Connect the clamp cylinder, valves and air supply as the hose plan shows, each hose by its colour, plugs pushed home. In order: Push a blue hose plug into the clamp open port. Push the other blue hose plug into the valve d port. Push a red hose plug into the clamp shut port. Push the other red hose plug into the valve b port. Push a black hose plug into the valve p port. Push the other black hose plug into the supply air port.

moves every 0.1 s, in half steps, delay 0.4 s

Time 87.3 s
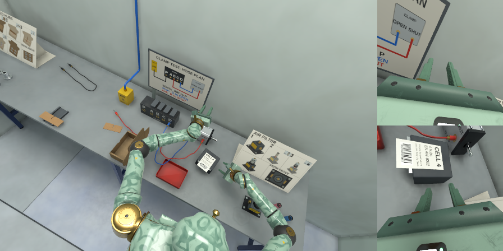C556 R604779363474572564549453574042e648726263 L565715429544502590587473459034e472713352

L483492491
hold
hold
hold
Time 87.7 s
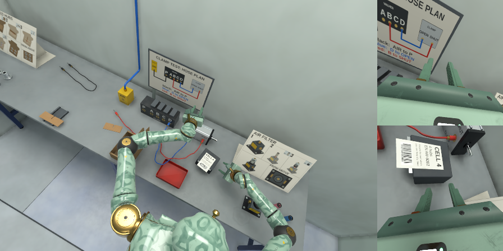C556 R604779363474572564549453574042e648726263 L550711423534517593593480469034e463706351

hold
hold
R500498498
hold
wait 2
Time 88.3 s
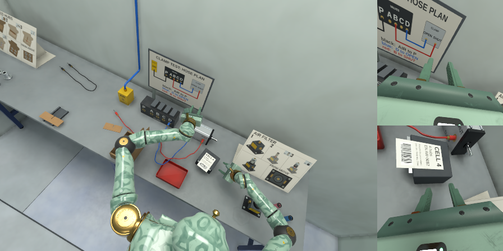C556 R604779362474572564549453574042e648726263 L550711423534517593593480470034e462706351

R498510502
R495522503
R491538507
R486550510
R482550512
R480538511
R478522513
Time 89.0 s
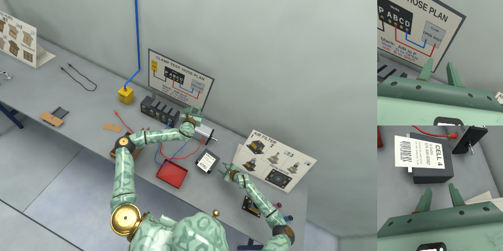C556 R603783363474573564549453574042e647728264 L550711423534517593593480470034e462706351

R472512514
R465506515
R498502502
R498500500
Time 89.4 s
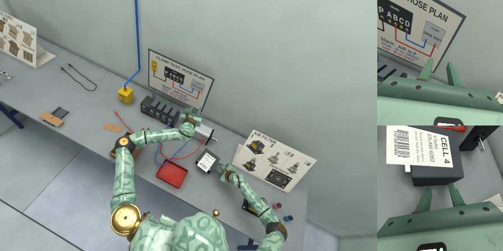C556 R599792366474573564549453574042e642733267 L550711423534517593593480470034e462706351

hold
hold
hold
R496498501
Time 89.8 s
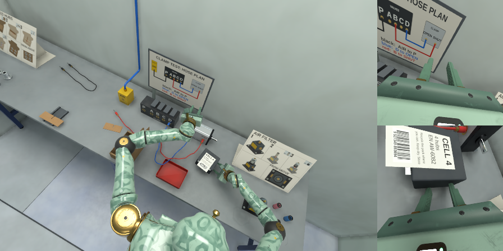C556 R599792366474572564549453574042e642733267 L550711423534517593593480470034e462706351

R492496503
R485496504
R479496507
R472498510
R464496513
R459498514
R458498514
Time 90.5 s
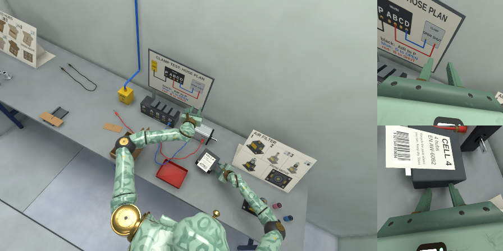C556 R599792366475573564550453573042e641733268 L550711422534517592593480470034e462706351

R453496515
R447496516
R442496520
R443496518
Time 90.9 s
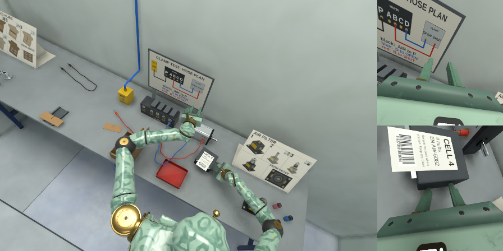C556 R594792368475573564550453573042e638734270 L550711422534517593593480470034e462706351

R445496518
R442496520
R440496522
R442496522
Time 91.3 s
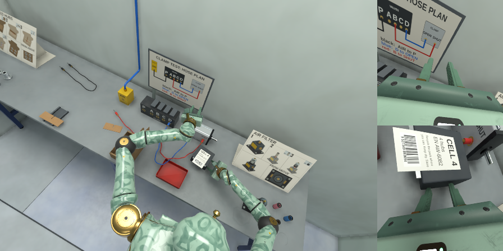C556 R587792371476573564550453573042e633735275 L550711422534517593593480470034e462706351

R444496520
R446496520
R457496518
R464496513
